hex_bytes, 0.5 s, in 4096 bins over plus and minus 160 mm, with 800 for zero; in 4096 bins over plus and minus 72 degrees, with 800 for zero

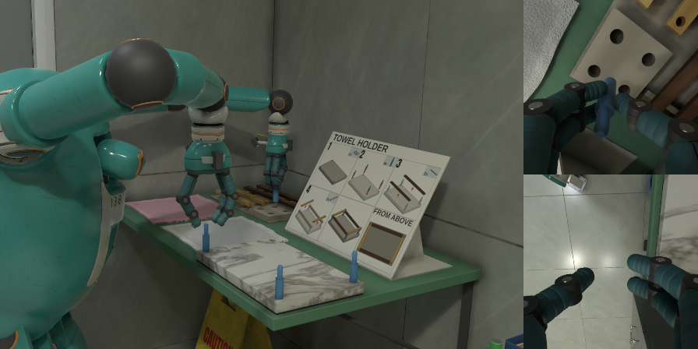R -92 330 1158, 0 100 0, 84 -1 54, 29, tips 0 -24 145, 12 23 146, -12 23 146. L 54 405 1793, -1 100 0, 43 0 90, 5, tips 0 11 144, 12 -11 146, -12 -12 146. Base. Camera 507, 1 21 98, 100 -3 0

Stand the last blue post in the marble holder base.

800800800800800800C408008008008008008008008008005AB2FA81D800800800FFF800800800800800800800800800800800800
